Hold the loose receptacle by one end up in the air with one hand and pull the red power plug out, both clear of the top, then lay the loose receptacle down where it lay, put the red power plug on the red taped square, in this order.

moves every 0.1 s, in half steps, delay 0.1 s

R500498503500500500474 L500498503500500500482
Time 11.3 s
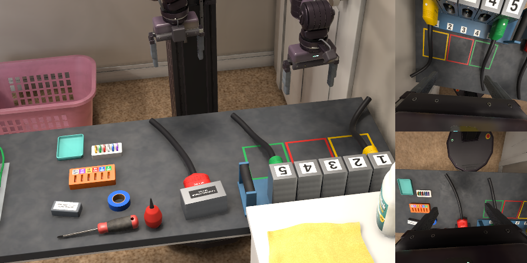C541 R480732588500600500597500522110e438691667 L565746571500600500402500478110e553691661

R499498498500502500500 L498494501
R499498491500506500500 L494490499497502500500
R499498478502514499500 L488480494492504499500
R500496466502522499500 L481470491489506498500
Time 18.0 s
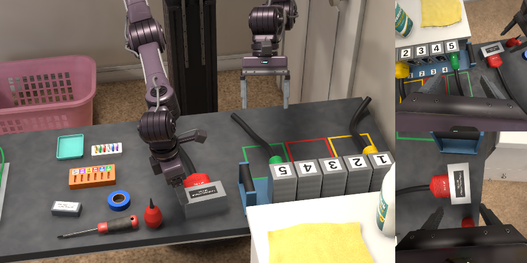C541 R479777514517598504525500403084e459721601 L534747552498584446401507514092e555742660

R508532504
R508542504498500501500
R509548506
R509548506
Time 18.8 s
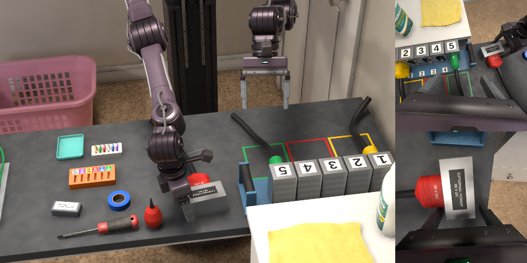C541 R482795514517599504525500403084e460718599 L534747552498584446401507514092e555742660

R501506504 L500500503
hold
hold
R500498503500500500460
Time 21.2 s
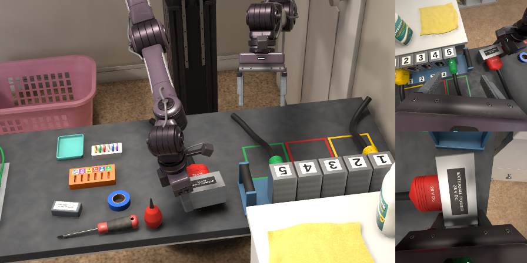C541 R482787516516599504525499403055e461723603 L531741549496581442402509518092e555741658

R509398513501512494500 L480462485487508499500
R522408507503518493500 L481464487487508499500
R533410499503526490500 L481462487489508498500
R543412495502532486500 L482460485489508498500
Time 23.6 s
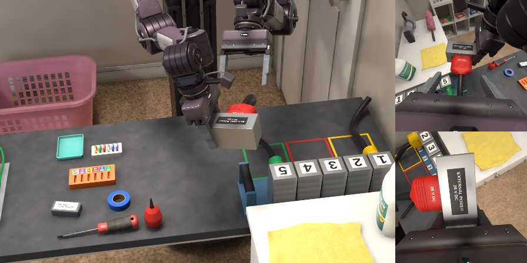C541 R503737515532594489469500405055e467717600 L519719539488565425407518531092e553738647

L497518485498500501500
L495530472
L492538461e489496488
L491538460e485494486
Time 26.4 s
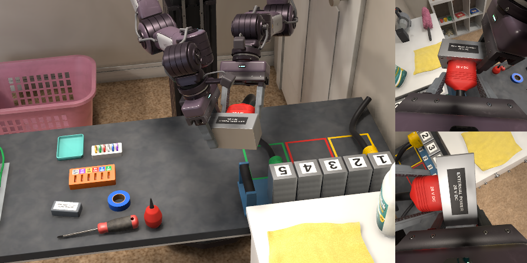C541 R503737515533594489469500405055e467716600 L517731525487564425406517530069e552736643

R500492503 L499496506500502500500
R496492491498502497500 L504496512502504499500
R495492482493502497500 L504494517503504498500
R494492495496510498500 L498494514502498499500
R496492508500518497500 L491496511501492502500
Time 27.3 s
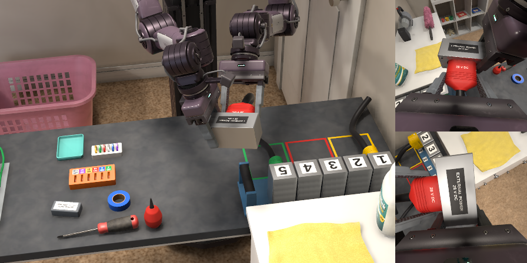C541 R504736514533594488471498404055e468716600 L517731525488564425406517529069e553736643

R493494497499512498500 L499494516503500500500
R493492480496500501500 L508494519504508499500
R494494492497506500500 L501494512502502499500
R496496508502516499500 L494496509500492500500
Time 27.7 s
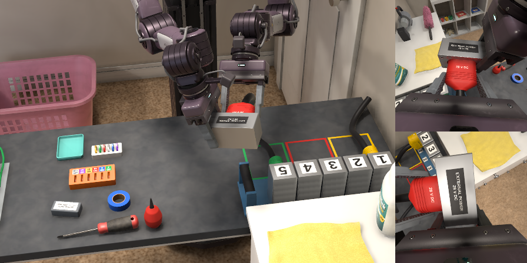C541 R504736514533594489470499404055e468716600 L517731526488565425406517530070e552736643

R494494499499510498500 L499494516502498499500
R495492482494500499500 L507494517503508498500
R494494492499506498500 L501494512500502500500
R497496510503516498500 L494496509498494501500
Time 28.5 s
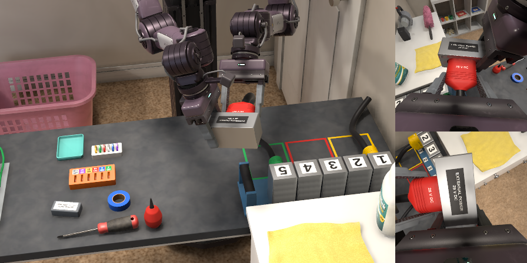C541 R504736514533594489470499405055e468716600 L517731526488565425406517530069e553736643

R494494499500510500500 L500494514502498499500
R495494482497500500500 L507494517503506498500
R494496492499506498500 L500496510500502500500
R497496510502516499500 L493496507498494501500
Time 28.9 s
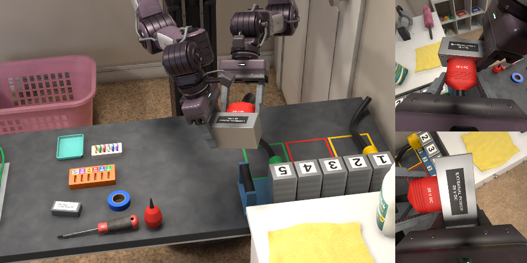C541 R504736514534594489470499405055e468716600 L517731526488565425406517530069e553736643

R494494499499510498500 L500494514502498499500
R495492482497500500500 L507492517503506498500
R494494492499506498500 L500494510500502500500
R497496510502516499500 L493496507498494501500
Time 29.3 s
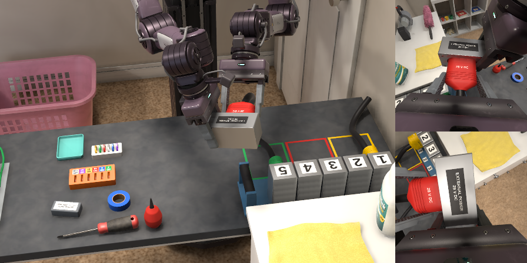C541 R504736514534593489470499405055e468716600 L518731527488565425406517530069e553736643

R494494499500510500500 L500494514502498499500
R496494483497500500500 L507492517504506499500
R495494493499506498500 L500494510500502500500
R497496510502516499500 L493496507497492500500
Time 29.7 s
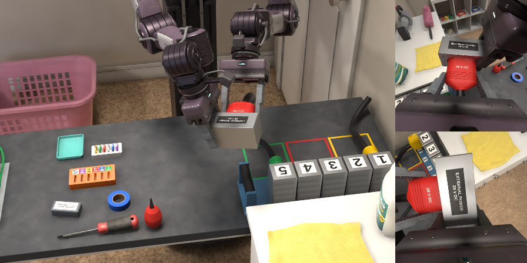C541 R504736514533594489470499404055e468716600 L518731527488565425406517530070e553736644

R494494499500510500500 L500496514500498500500
R495494482497500500500 L507494517503508500500
R495494493499506498500 L500494510500502500500
R495496511503516498500 L493496507497492500500
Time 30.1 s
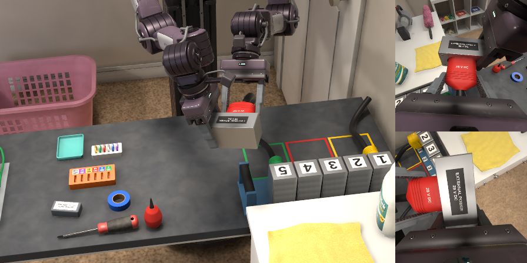C541 R504736514533594488470499405055e468716600 L518731527488565425406517530070e553736644

R496494501500510500500 L500494514502498499500
R496494483497500500500 L509492516504506499500
R494494492499506498500 L501494509500502500500
R497496510502516499500 L493496507497492500500
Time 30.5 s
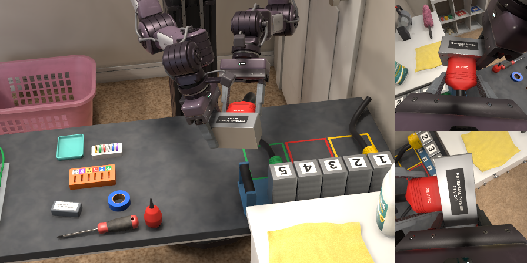C541 R504736514534594489471499404055e468716600 L518731527488565425406517530070e553736644

R494494499500510500500 L500494514500498500500
R493494480496500501500 L510492518504508499500
R492494474493498500500 L509494516503512498500
hold
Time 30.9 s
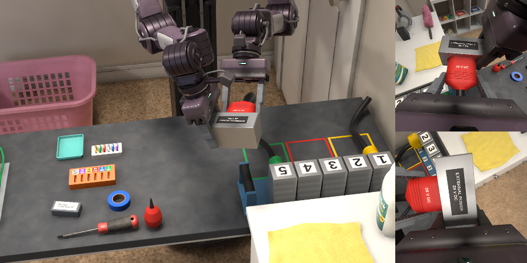C541 R504736513533594488471499404055e468715600 L518731527487566426406516531070e552736644

L503496522
L502494523
hold
R486494490499510498500 L498494521503504498500
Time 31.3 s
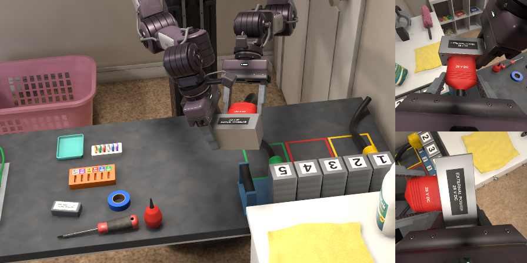C541 R504736513534593488471498404055e468716600 L518731527487565425406517531070e552736645

R490494507503518498500 L492494516500494500500
R494494512504518499500 L492494516498492501500
R494494492500506500500 L504492519502502499500
R495494482497502500500 L507494517502506499500
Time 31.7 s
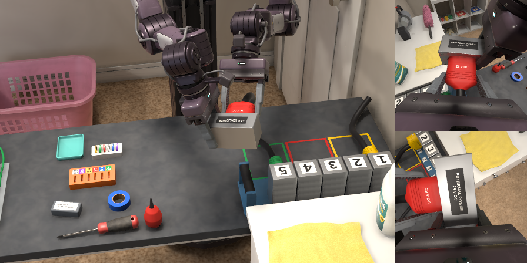C541 R503736514533593487468499405056e467717600 L517731528489565425406517529070e554736644

R493496497499512498500 L498494511498498501500
R493496507502518499500 L494496512498494501500
R493494490499506498500 L503492518502504499500
R493494480497502500500 L507494517503506498500
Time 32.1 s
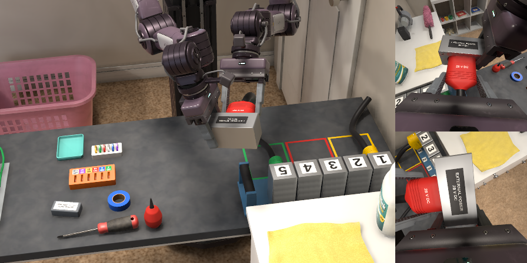C541 R503736515533593488468499405055e468716600 L518731529488565425406517529069e554737645

R493496497500514500500 L498494511500496500500
R495496506502518499500 L495496513500492500500
R493494490497506500500 L505492518502504499500
R493492480496502501500 L509492516502508499500
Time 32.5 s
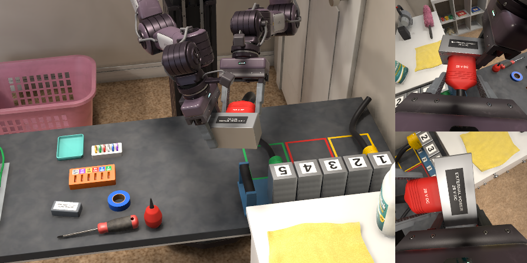C541 R503736515533593488468499405056e467717600 L517731529489565425406517529069e555736645

R493494497502514499500 L496494512500496500500
R493496507503518498500 L492496513500492500500
R493494490497506500500 L505494518502504499500
R493494480496500501500 L510494518502508499500
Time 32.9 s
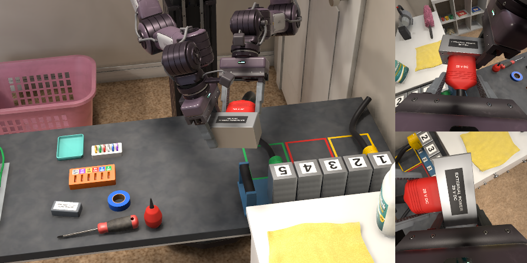C541 R503736515533594488468500405056e467716600 L518731529489565425406517529069e554737646

R494494499500514497500 L496494512500496500500e520496493
R493496507502520499500 L493496515500492500500e531494488
R494494487497506500500 L505492518502504499500e486504508
R491494470494496502500 L514494520504514499500
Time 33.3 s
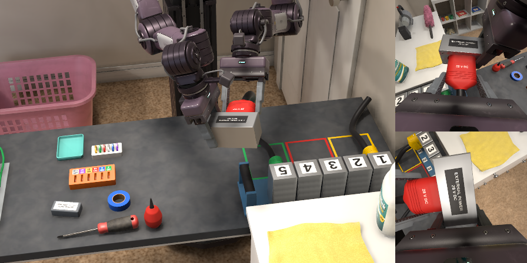C541 R503736515533593488467499405056e467717600 L518731530489565425406517528069e557736645

R488494469494500502500 L512494521
L509496523505508497500
hold
hold
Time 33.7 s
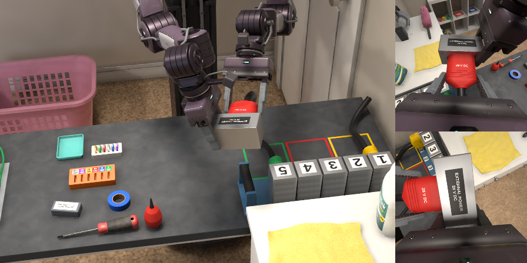C541 R505736513534593489473498404056e469715599 L519731529486565426407516532070e552737646

R485494503500518500500 L493494517499492498500
R488496518504526499500 L488496514497484500500
R494496502503512498500 L499494516500498500500
R494494475496496501500 L514492517503512498500
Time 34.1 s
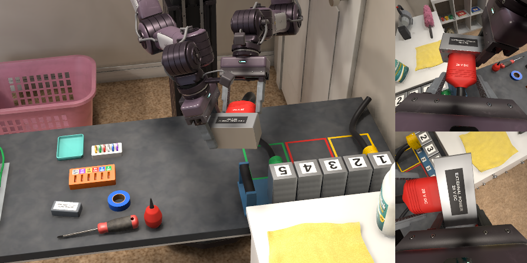C541 R503736514533593487467498406056e467717600 L518731530489565425406517528070e557737645

R491494470494496502500 L514494517503516498500
R488496479496504501500 L507496520503508498500
hold
L503494522
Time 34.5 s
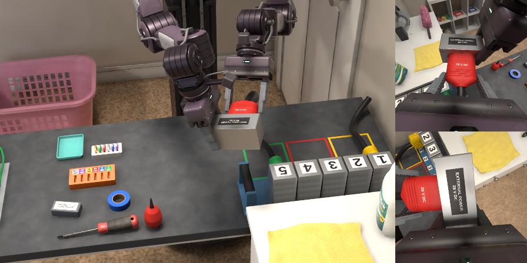C541 R504736513534593489473498404055e469715599 L519731530486565425407516532070e553737647

hold
R485494493498512501500 L498494518503500498500
R489494512504524499500 L488494511499488498500
R493494515 L488496511497488500500
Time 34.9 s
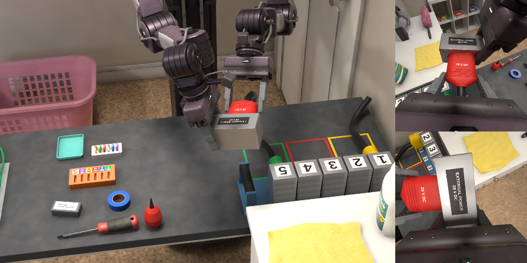C541 R504736513534593488472498404055e468715600 L519731530486565426407517532070e553737647

R496496491498502501500 L506494513502506499500
R494494475494492502500 L515494514504514499500
R491494477 L510496515503514498500
L504496512502504499500
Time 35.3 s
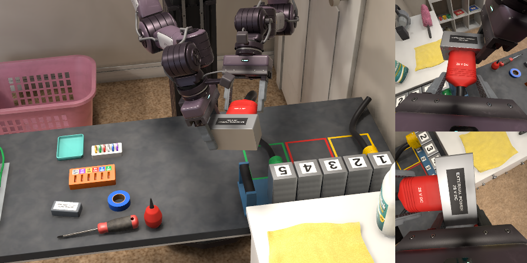C541 R503736512533594487471497404055e468715599 L519731531485566426407517533069e552738647

R500496503499500498500
hold
L500496503
hold
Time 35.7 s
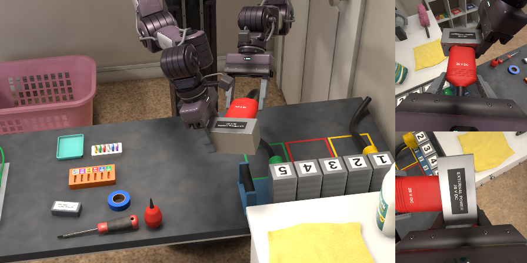C541 R502736510533594486470496405055e468714598 L520731532484567427408517535069e550738648

hold
R502494513500504497500 L502496516498494501500
R502494520503508498500 L502496530496490501500
L505496531497494500500
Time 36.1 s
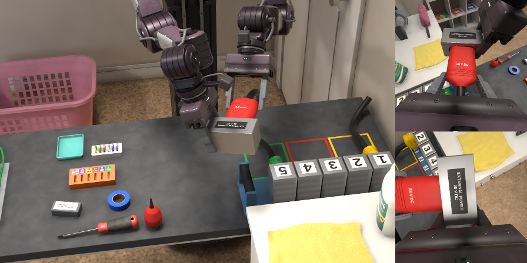C541 R503736511533593486468497405055e468715599 L520731534486566426407517532069e555739650

R496498505 L508496526
R488508501500494500500 L517506532501498502500
R482520503501488502500 L530518543501496502500
R475534510500480503500 L547532553502492503500
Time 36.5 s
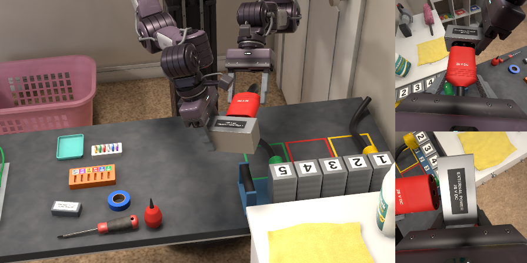C541 R502737512532594488468498405055e467715599 L522732539488566426406517530069e557740654

R467546516499474506500 L560546558502490506500
R464554518500470507500 L565554557502488506500
R461560518500468507500 L568558555502488506500
R459562519502468506500 L570560554503486508500
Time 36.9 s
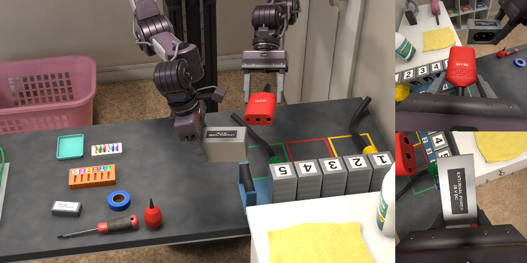C541 R494750515529596495490498401055e464720602 L536743552491566425403512523069e558743677

R459560519502468506500 L568560555505486507500
R460560516500468507500 L568558555503486505500
R465562513500472507500 L568560555502488506500
R474568508501478504500 L571560555503488508500e484488553
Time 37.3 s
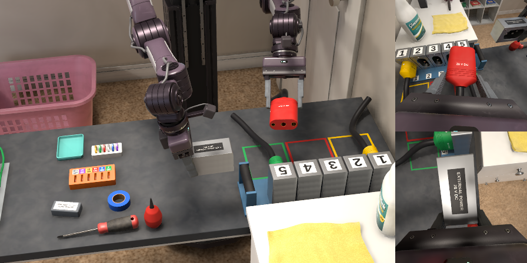C541 R486763517524597502512499401055e462723604 L549755562494567426401507514069e554742690

R484570502501484502500 L568560555503486508500e491488546
R493574493500492500500 L562554550503488505500
R499576488 L552544542502490503500
R502572489 L538530530502492503500
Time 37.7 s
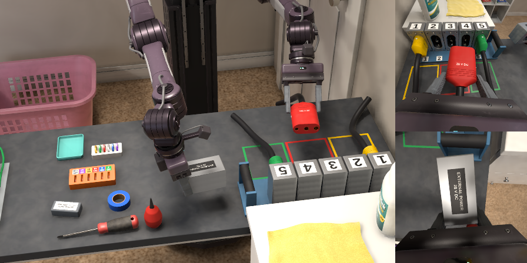C541 R482780517520598506524501403055e461722603 L564769573498568427400502505069e551739702

R502562489 L521518519
R503544493 L507504510501498502500
R500526497 L502498506
R498512501
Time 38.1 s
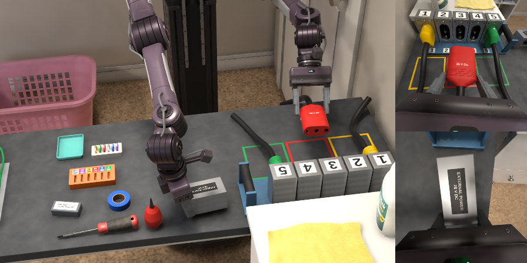C541 R483796515520598506525501403055e461717597 L570774578499569428400500501069e551738705

R498502501
hold
R498498504 L498498501
hold
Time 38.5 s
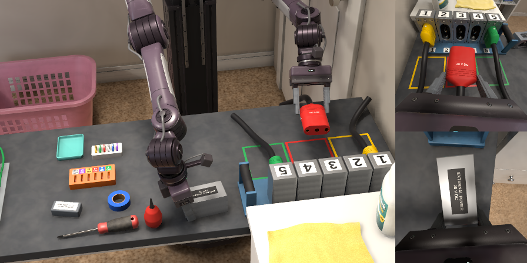C541 R483797514520598505525500403055e461716597 L570774578499569428400500501069e551738705

hold
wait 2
L498496501
L497496500
hold
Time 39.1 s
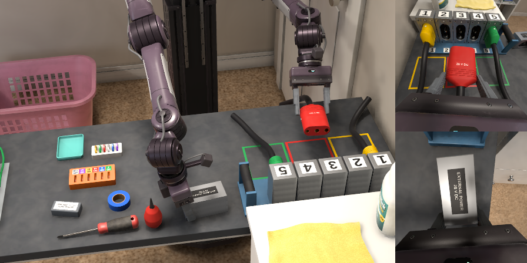C541 R483797514520598505524500403055e461716597 L570774577499569428400500501069e551738704

hold
hold
R498504504500500503523
hold
hold
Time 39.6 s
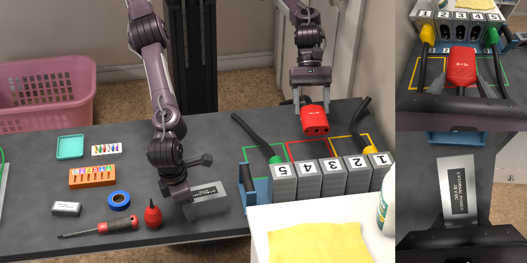C541 R483797514520598505525500403055e461716597 L570774577499569428400500501069e551738704

L498498501
hold
hold
R499490506 L498502501
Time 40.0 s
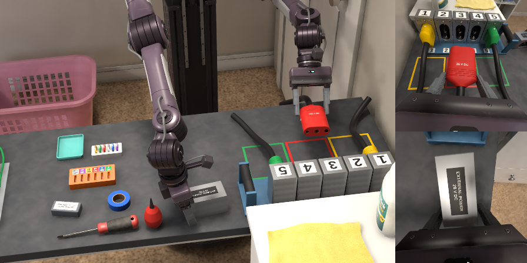C541 R483798514519598505524500403078e461716597 L570774577499569428400500501069e551738704

R495478503 L499512496
R491458501 L501530487
R487434499 L499550478
R487420499 L498564472
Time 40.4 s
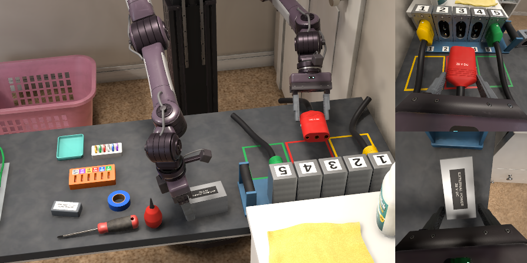C541 R482791514519598505524500403078e461718598 L570780575499569428400500501069e552739703

R486416500 L499566474
R486428500 L499556478
R488450501 L498540487
R494472502 L497526495
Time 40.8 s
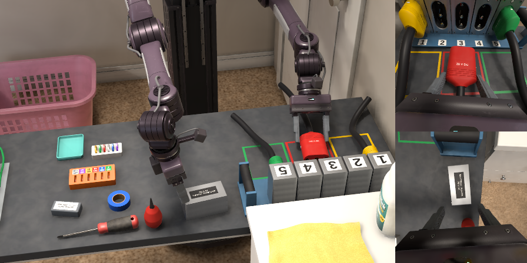C541 R479774514519598505524500403078e460720600 L570795569499569428400500501069e553741696

R497488502 L500514500
L500506503
hold
hold
